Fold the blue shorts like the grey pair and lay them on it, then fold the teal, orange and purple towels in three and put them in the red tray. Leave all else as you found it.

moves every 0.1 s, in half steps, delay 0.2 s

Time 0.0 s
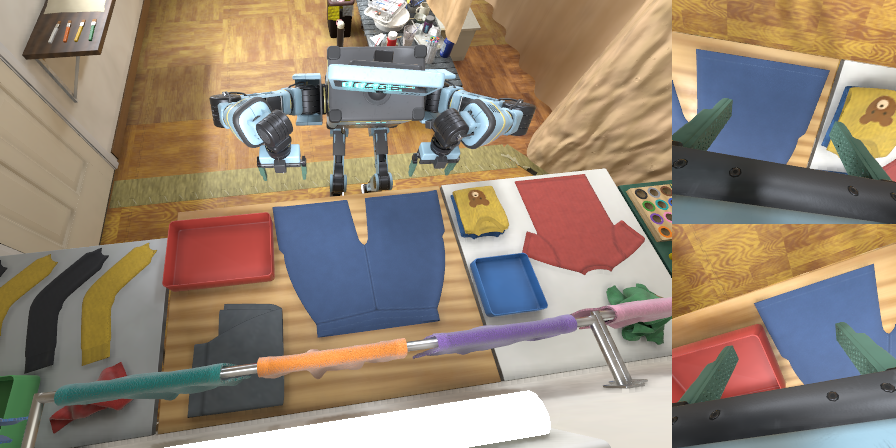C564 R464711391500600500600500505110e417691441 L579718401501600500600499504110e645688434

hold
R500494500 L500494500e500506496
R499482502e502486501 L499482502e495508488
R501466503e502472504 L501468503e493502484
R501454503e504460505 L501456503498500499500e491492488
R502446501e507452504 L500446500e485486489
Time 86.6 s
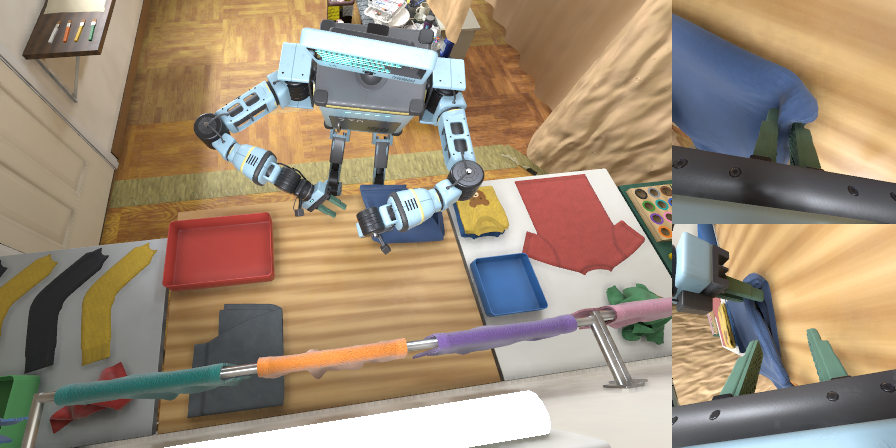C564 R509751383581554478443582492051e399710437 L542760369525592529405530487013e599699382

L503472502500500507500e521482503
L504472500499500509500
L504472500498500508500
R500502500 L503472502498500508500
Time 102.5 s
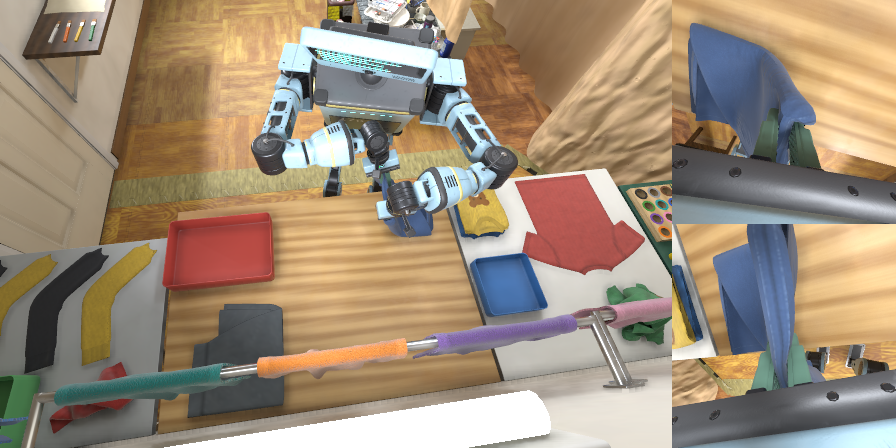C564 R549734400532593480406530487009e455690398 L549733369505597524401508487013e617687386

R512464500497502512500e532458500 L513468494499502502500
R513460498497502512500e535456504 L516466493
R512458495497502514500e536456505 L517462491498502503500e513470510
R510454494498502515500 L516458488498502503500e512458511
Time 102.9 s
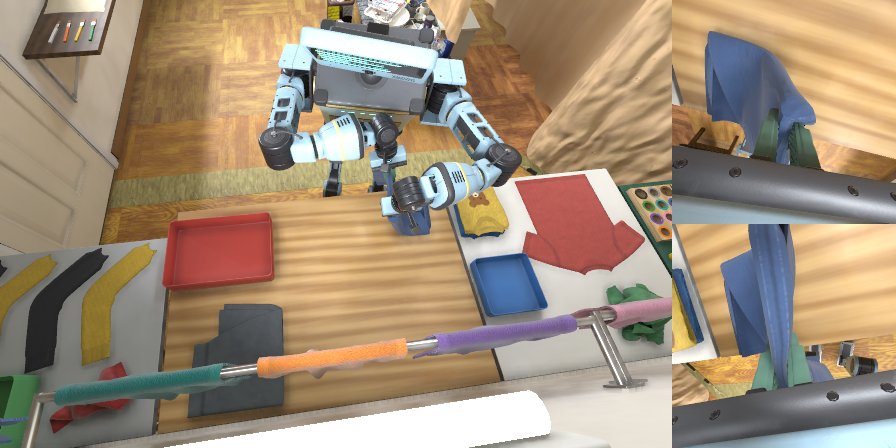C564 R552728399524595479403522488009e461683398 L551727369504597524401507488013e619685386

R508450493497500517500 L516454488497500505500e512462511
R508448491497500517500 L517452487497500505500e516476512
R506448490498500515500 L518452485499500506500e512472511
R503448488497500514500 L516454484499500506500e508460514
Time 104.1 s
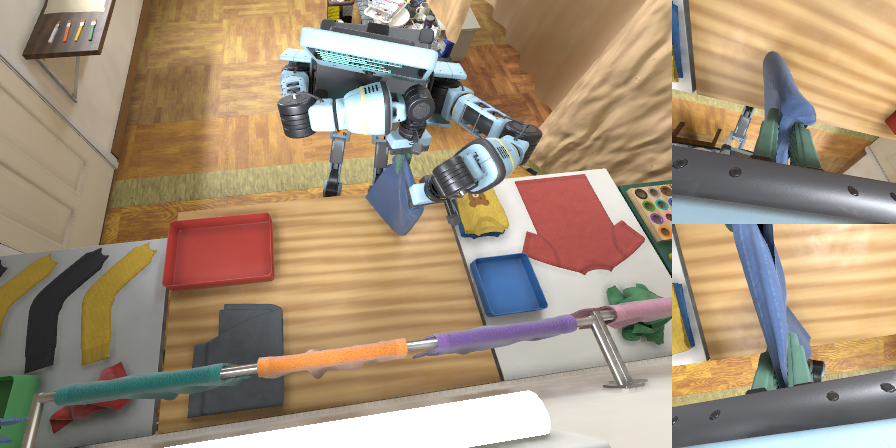C564 R552698389497597475403491477008e477659406 L560697359488597520403493477013e625668393

R478458466495470509500 L506462473495470509500
R477462468495472509500 L504464477495472509500
R477464471496474507500 L502468480495474509500
R476468473496476507500 L499472481495474509500
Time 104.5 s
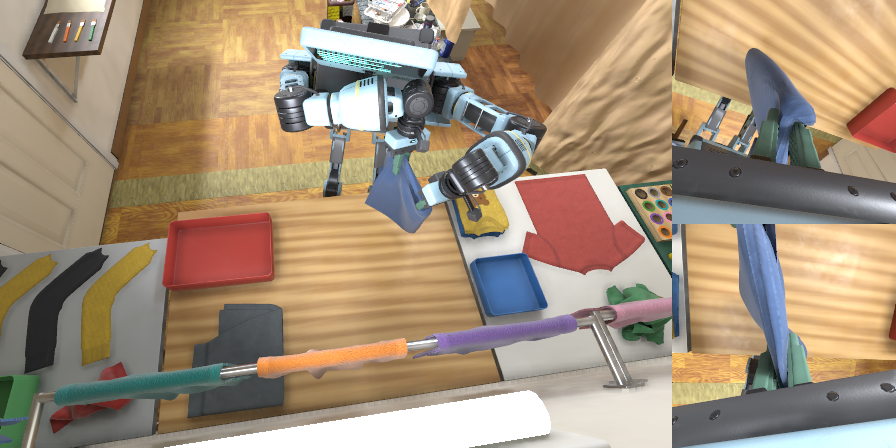C564 R548689382496596472411484457008e476655407 L561689354477596514411485458013e627666395

R473470471493476508500 L498474483493474508500e507482511
R470472471493476508500 L496476484493476508500e507484511
R470474471493476508500 L495478485494476506500e504496505
R469474470494476506500 L493480484493474505500e503498502
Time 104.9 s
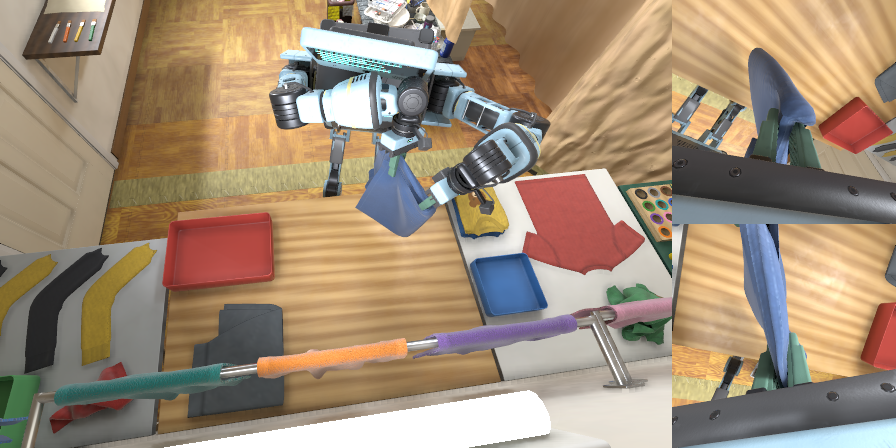C564 R543683376496595468421477442008e473654408 L560683351469595506421477443013e628663396

R469476470493476505500 L490480485493474505500
R466478471493476505500 L491480488493476505500
R466480471493476505500 L491482488493476505500
R466480471493476505500 L491484488493474505500
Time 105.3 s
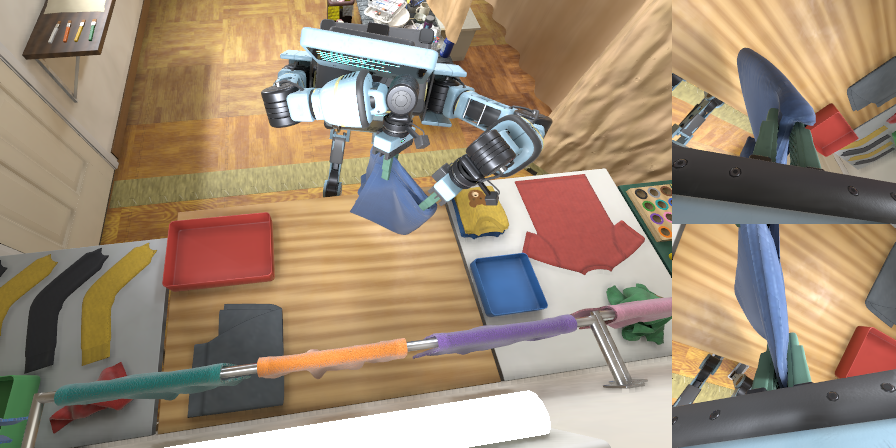C564 R537679370498593464434471431008e468653409 L558678348464593496433471431013e629662397

R466482471493476505500 L490486490494474503500
R466482471493476505500 L489486491494474503500
R467482469494476503500 L489486491494474503500
R465484468494476503500 L487488490494476503500
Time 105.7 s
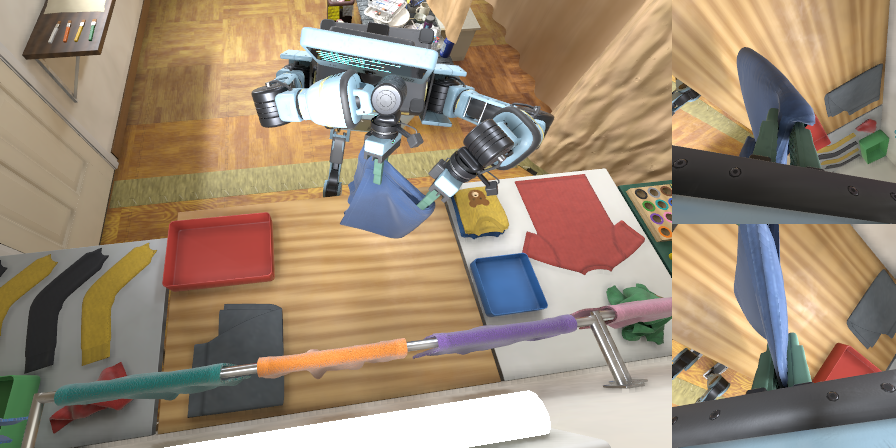C564 R530675364502591459448466421008e462653409 L555675347462591485448466422013e629660399

R465484468492476502500 L484488491492476502500
R464486470492476502500 L483488490493474500500
R465486473492478502500 L482490492495476501500e486494497
R468488472492480502500 L483492493495478501500e487498495
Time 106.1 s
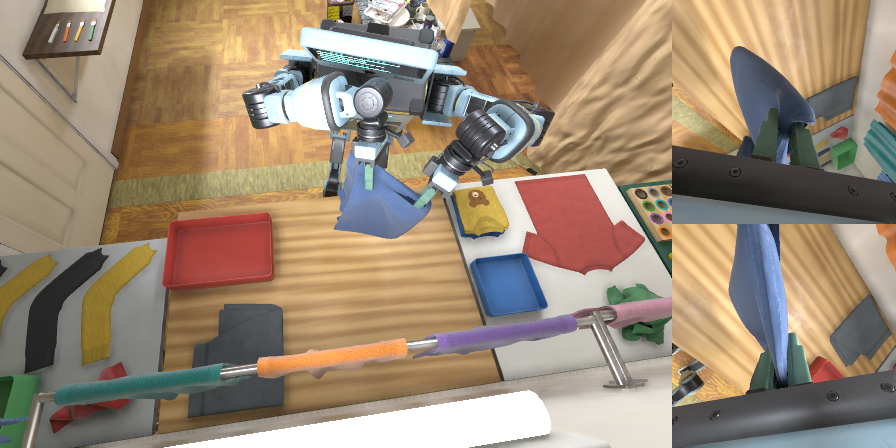C564 R524672357507589456464461415008e456654409 L552672345463589474463460416013e629658399

R469488473495480501500 L485494494493478500500e487498495
R472490477495482501500 L485494494493480500500e488494497
R472492480495484501500 L486496497496484500500e486494497
R476492482495486501500 L488496497497484498500
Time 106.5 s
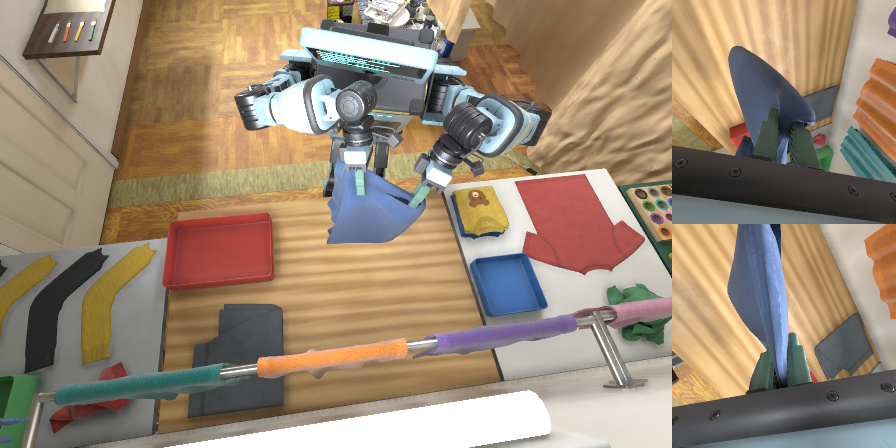C564 R518670352513588454478457412008e450656409 L547670344467587465477456413013e626657399

R479494484496488500500 L489498496497486498500
R481494485496490500500 L491498495497488501500
R484496488496492500500 L495498497497492501500
R487496490 L497500498498494499500e493502496
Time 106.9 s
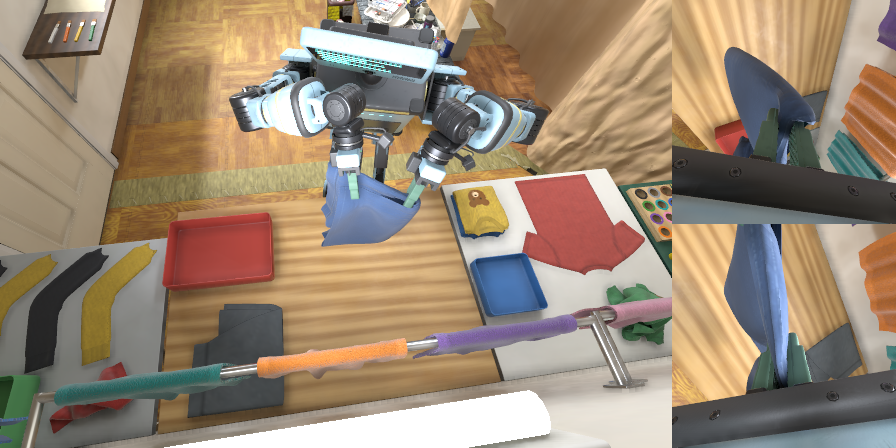C564 R515669349517587453487455412008e447658409 L544669344470586459486454412013e623655398

R490498494498498499500 Le493502496
R493498496
hold
hold
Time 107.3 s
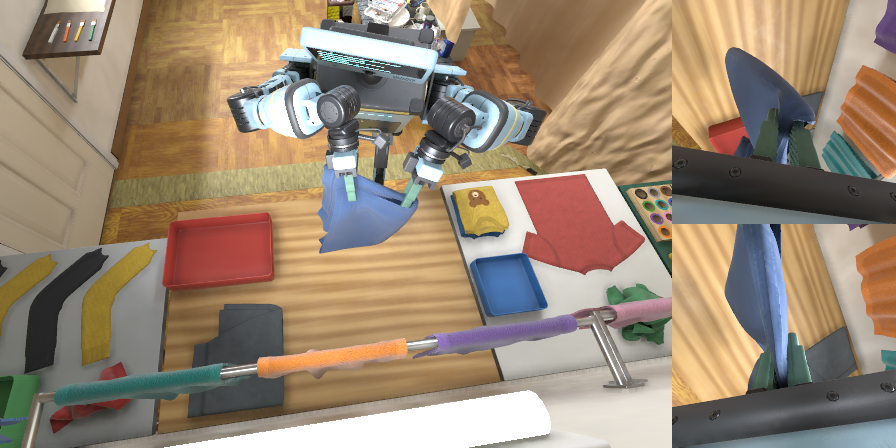C564 R513669347518586452490453412008e445658409 L543669344471586458489453412013e621655398

hold
hold
hold
hold
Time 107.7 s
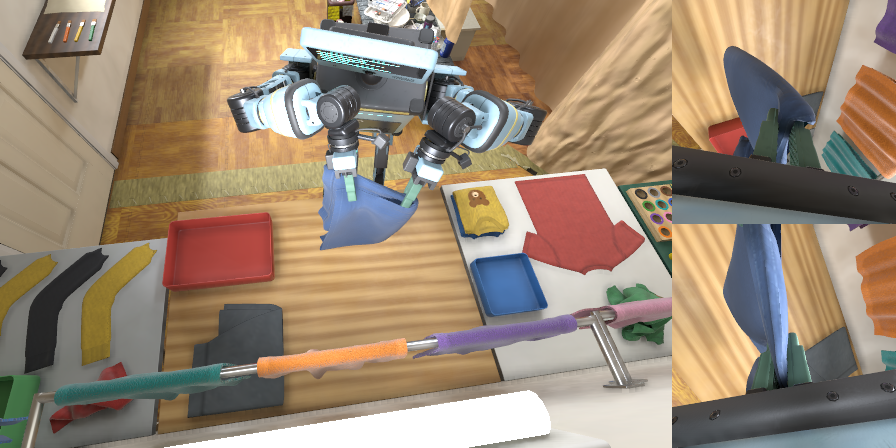C564 R513669347518586452490453412008e445659409 L543668344471586458489453412013e621655398

hold
hold
hold
hold
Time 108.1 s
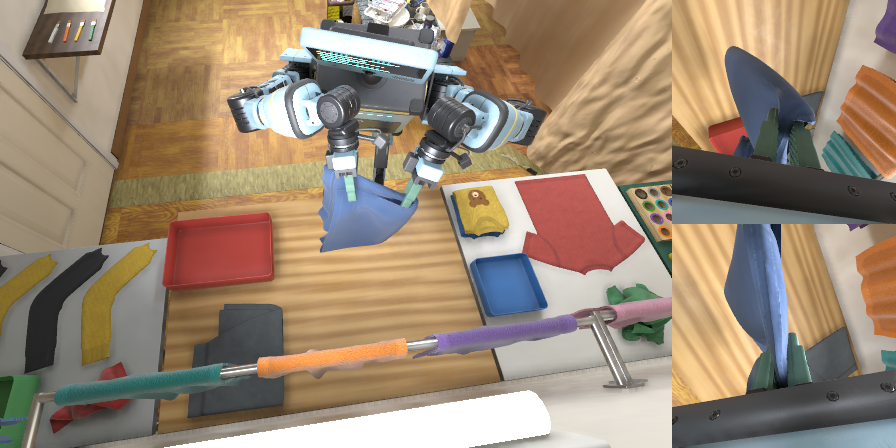C564 R513669347518586452490453412008e445659409 L543668344471586458489453412013e621655398

hold
hold
hold
hold
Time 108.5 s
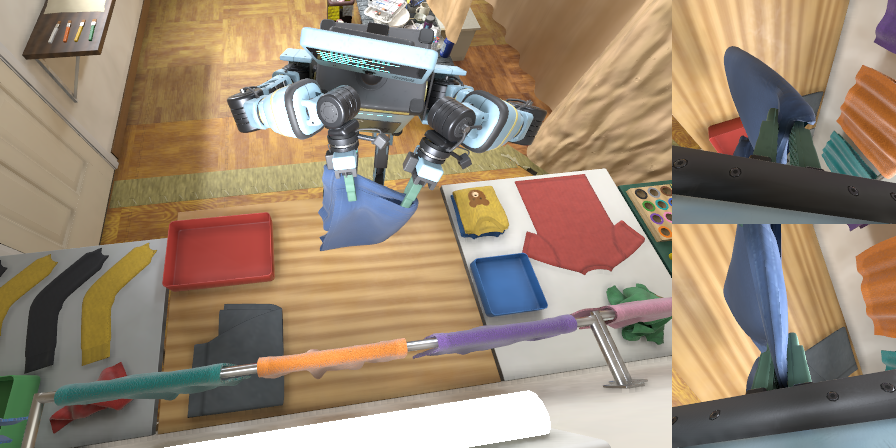C564 R513669347518586452490453412008e445659409 L543668344471586458489453412013e621655398

hold
hold
B501498501
B502496501
B503493502
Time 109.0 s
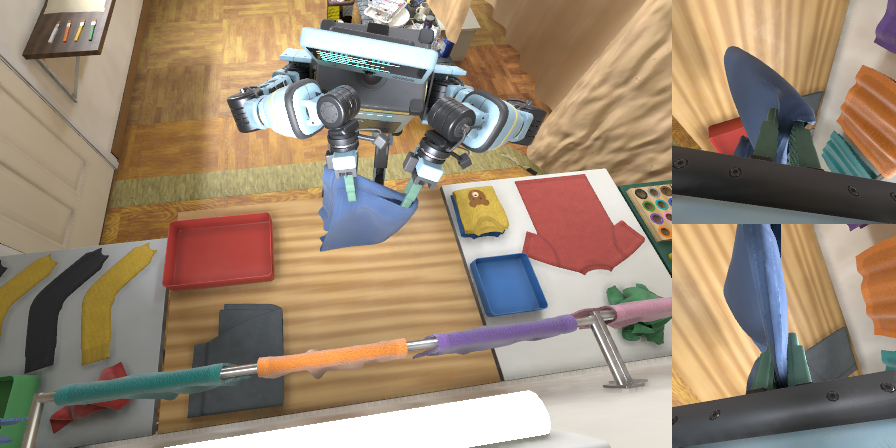C564 R513669347518586452490453412008e445659409 L543668344471586458489453412013e621655398

B504490503
L503500499 B506487504
B507484504
B508482505
